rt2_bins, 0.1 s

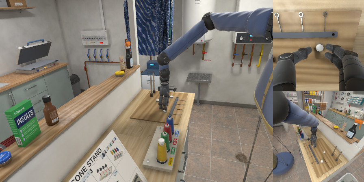R 659 -464 919, -1 0 -100, 9 100 0, 42, tips 0 -33 176, 15 31 178, -15 32 178. Base. Camera 376 784 1600, 35 -85 -39, -94 -35 -7

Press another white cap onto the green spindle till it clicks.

0 128 128 123 128 128 128 200 128 128 128 128 128 128 128 128 128 128 128 128
